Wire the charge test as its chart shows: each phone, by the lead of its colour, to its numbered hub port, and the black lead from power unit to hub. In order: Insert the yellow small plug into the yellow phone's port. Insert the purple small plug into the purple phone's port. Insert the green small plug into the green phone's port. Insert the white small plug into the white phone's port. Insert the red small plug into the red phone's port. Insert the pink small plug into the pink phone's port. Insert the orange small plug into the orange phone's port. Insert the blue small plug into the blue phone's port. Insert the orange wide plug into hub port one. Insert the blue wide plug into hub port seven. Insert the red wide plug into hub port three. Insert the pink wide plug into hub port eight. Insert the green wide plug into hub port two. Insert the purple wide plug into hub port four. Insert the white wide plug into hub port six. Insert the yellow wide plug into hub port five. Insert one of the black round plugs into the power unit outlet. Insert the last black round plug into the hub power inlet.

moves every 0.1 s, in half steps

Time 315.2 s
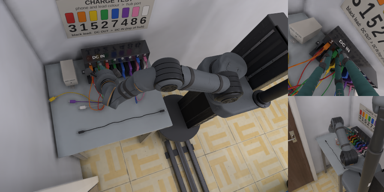C566 R478709373471558576481418555028e540623323

R500498498
R503486484500498500500
R504476466500492500500
R493476454500480500500
R477480455502468500500
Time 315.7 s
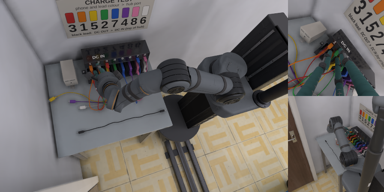C566 R477704366463558573475418552028e543619320

R465486462502464498500
R460490469500462498500
R456490469498462500500
R456492469500462500500
R454494469500462500500
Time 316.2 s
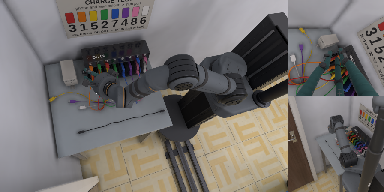C566 R467702358442557558460418541028e548614321

R452496471500462500500
R452498473498462502500
R450500471498462502500
R450504473498462500500
R450508475500462500500
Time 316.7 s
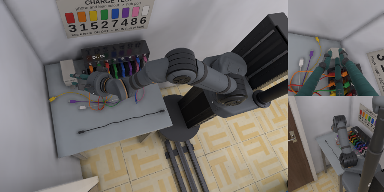C566 R454701349426557535448418525028e548615326

R450518479500462502500
R457528481498460502500
R469540488498462500500
R480548495500464500500
R488554499498464500500
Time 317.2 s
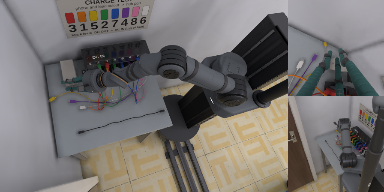C566 R444712346418557507443418503028e545624336

R494558500498464500500
R498554500498472500500
R500546498498484500500
R500528498
hold
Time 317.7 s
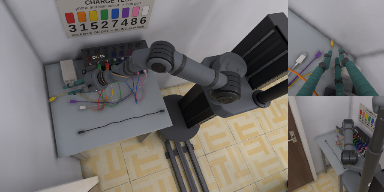C566 R444723346419557493443418494028e538632345

hold
hold
R503510490
R507520480498500500500
R508526473
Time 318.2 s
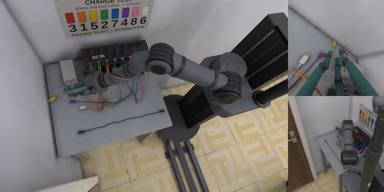C566 R445725343419557492443418495028e538634344

R508526475
R512534471
R516544471
R517536479
R513524491
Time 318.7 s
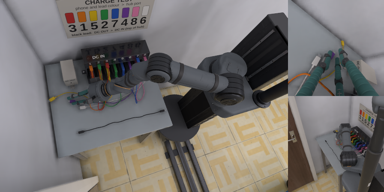C566 R448735337418557492443418495028e539641340

R508514497
R504512500
R502512500
R502510500500500500472
R500506500
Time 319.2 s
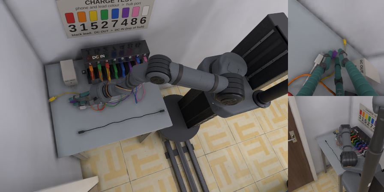C566 R450737337418557492443418495023e539644340

hold
hold
hold
hold
hold
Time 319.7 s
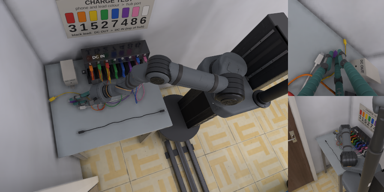C566 R449738337418557492443418495019e539644340

hold
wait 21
R507480489500504500500
R515456479500510500500
R528430470500522500500
R544422463500532500500
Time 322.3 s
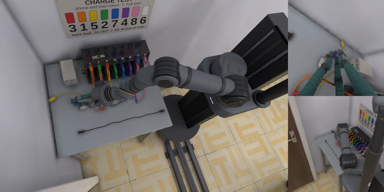C566 R453730333418557498443418500019e544636333

R561428458502536500500
R575440459502538500500
R588454460502538500500
R596466463502538500500
R600472469504540500500
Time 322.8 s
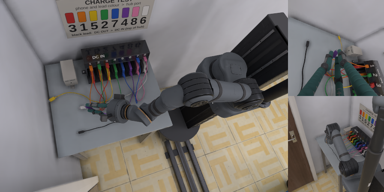C566 R476714320422557526446418520019e561621311

R601474481504540500500
R599474509502540498500
R589474542502540498500
R565478574502542498500
R540482595502542500500
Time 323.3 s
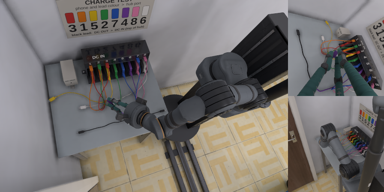C566 R497708327435557549455418535019e571613302

R523486607502540500500
R517488611500540500500
R515490611500540500500
R511494609502540500500
R501504608502538500500
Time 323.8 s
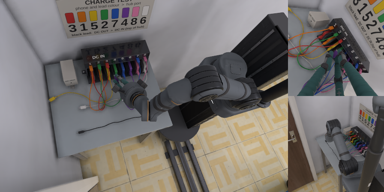C566 R502705359459557571472418550019e563612312

R493514603500534500500
R489520579500524500500
R489520549500510500500
R493512522
hold
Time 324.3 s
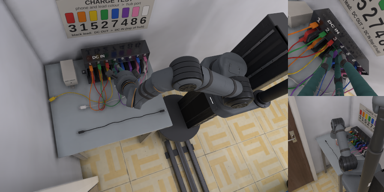C566 R499709375470557576479418553019e553617322

hold
hold
hold
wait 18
R498500504
R499498508
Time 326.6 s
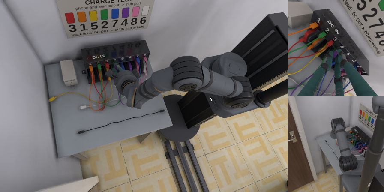C566 R499709375470557576479418553019e553617322

R499498510498500502500
R499498510
R499500508
R497500508e506502506
R497500508
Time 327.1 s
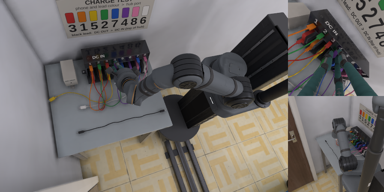C566 R499709378470558576480418554019e553617324

R499500508
R497500512
R495500514
R495500516
R495500518
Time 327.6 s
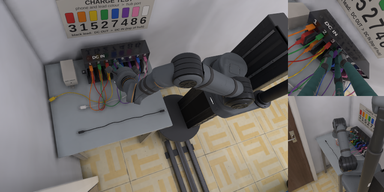C566 R498709378470558575480419555019e553617325

R493500520
R493500522
R492500527
R492500527
R498500502500500500500
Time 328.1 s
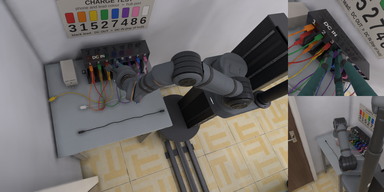C566 R498709380470559575479419555019e553616326

hold
hold
hold
hold
hold
hold
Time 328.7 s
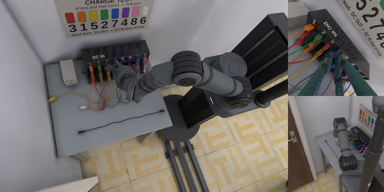C566 R498709380470559575479419555019e553616326

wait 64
R498500504502500500500
hold
hold
hold
hold
hold
hold
hold
hold
hold
hold
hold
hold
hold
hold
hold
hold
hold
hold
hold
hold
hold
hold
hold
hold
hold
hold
R500500500500500500500
hold
hold
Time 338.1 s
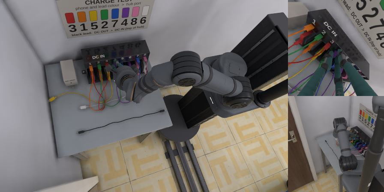C566 R498709380470559575479419555019e553616326

hold
R500500502500500500510
R500500502500500500509
hold
hold
R500500498
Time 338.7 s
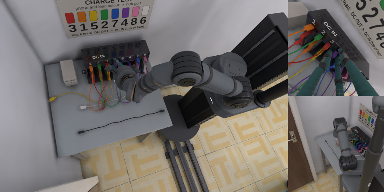C566 R498709380470559575479419555028e553616326

R501490486502498500500
R504478470502496500500
R495474458500484500500
R479476455500472500500
R465484456500464500500
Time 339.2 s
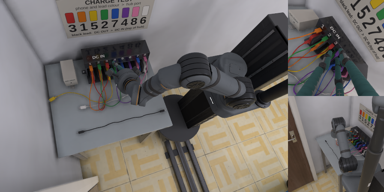C566 R496704372461558572473419551028e558612322

R455490459500462500500
R451494463500462500500
R449494463500464500500
R450494465500462500500
R449494463500462502500
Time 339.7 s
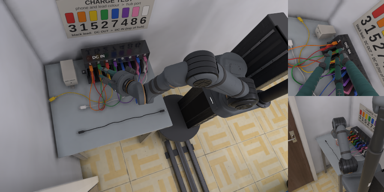C566 R483702361439558554457418538028e561610323

R449494463498462502500
R449496461498462500500
R449498463498462500500
R449502461500460500500
R451504459500460502500
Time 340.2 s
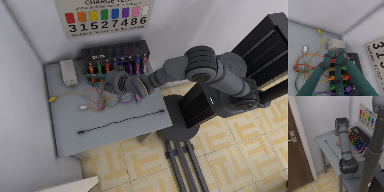C566 R470701351424558530446418521028e562611328

R453506457498462502500
R455512459498462500500
R457520461498460500500
R464536468498462500500
R470548476498462502500
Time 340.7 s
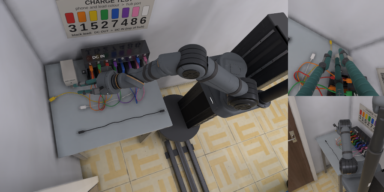C566 R459706340418558503442418501028e557619334

R481558483498460502500
R489564493498460500500
R496560498498472500500
R500548500498484500500
R502528498
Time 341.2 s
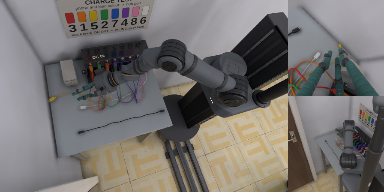C566 R456721338421558481444418485028e546629346

hold
hold
R500500502
hold
hold
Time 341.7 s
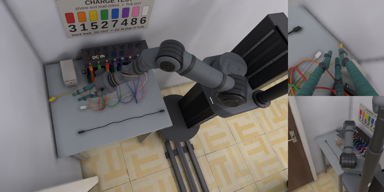C566 R456723338421557480444418485028e546630346

R505510492
R509522481500498500500e507520487
R512526475
R514526475500498500500
R518536475
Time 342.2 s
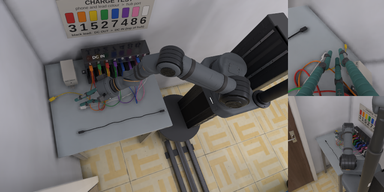C566 R459729333421558478445418485028e547634344

R520544475500498500500
R519536483
R514524493
R508514499
R506512500
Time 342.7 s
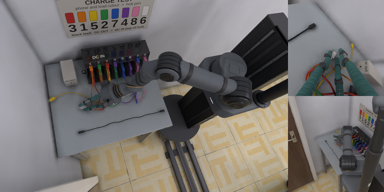C566 R463736330421557478445418484028e547641342

R502510498
R500508498500500500472
R500506500
hold
hold
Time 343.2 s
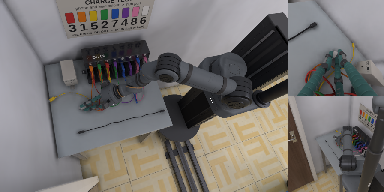C566 R464738330421557478445418484020e547642342

hold
hold
hold
hold
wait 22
R506480494500504500500
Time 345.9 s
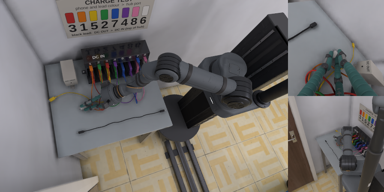C566 R464738330421557478445418484019e547642342

R513454487500512500500
R529428480500522500500
R546418475500534500500
R565426476502540502500
R581442479502540500500
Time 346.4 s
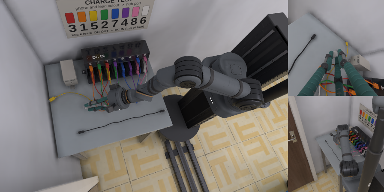C566 R472723325418557492443418496019e561626328

R591458484502540500500
R595468488502540500500
R598474491504542500500
R598476499504542500500
R595476518502542500500
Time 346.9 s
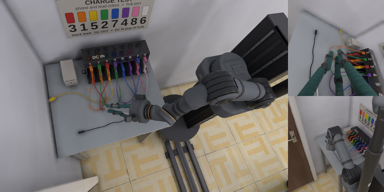C566 R499712322422557525446418518019e579615311

R587478538502542500500
R570480559502540500500
R553482575502540500500
R538484588502542500500
R527488596502542500500
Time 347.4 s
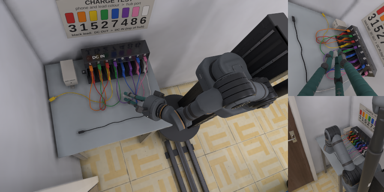C566 R517707338436557551456418536019e584610308

R521488599502540500500
R519488599502540500500
R517492597502540500500
R513498597500540500500
R504506596500538500500e455516543
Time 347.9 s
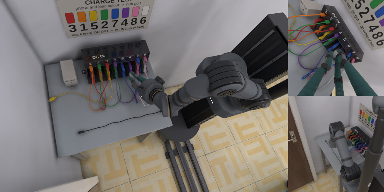C566 R521705365459557571472418550019e575609317

R496514592500536500500e451524543
R493520575500524500500
R489520549500510500500
R491510523
hold
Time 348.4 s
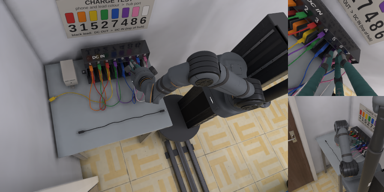C566 R519709382474557578482418554019e565614326

R500500498
hold
hold
hold
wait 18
R500500504
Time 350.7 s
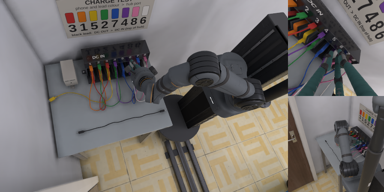C566 R519709382473557577481418554019e565614326

R498498506
R499498508
R499498508
R499500508
R499500508
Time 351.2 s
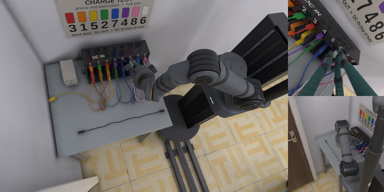C566 R519709384473557577481418554019e565614327

R497500508
R497500510
R497500510
R497500512
R495500514
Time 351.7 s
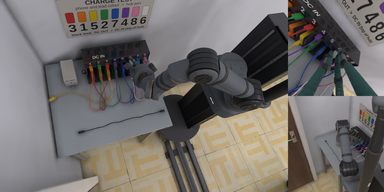C566 R518709385473558577481418555019e565613328

R495500516
R493500518
R493500522
R492500525
R494500524
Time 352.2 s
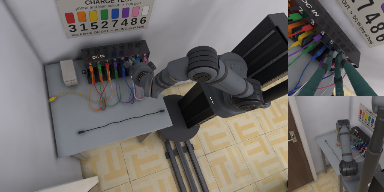C566 R518709387473559576481419555019e564613330

R500500502502500500500
hold
hold
hold
hold
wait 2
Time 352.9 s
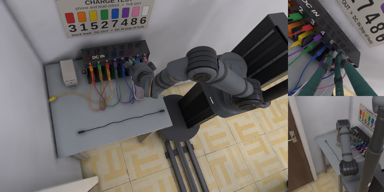C566 R518709387473558577481419555019e564613329

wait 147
R500498504502502502510
R500498504502502502509
hold
hold
hold
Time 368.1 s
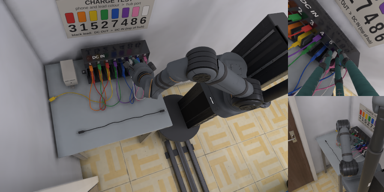C566 R518709387473557578482418554027e564614329

hold
R502496494500498500500
R502484476500496500500
R491476458500490500500
R467476452500476500500
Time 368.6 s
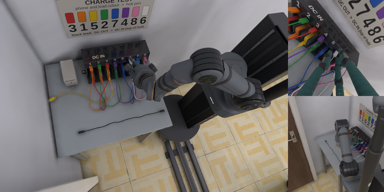C566 R516705381468557576478418553028e567611326

R443484456500468500500
R431490463500464500500
R424494467500464500500
R422494469498462500500
R424496471498462500500
